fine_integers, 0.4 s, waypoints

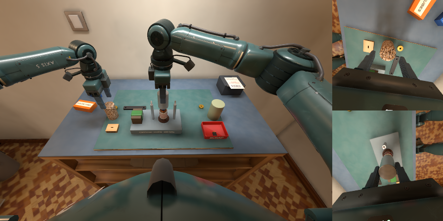R 485 2 184, 0 0 -100, -100 1 0, 42. L 533 255 123, 0 -1 -100, 100 -1 0, 67. Base. Head -1 46. Camera 110 -2 495, 69 -2 -72, -2 -100 0
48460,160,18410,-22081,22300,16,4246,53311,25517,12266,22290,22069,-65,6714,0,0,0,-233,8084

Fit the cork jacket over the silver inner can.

48437,120,17477,-22064,22284,30,3653,53258,25413,11375,22278,22066,-21,6714,-3,3,1,-239,8083
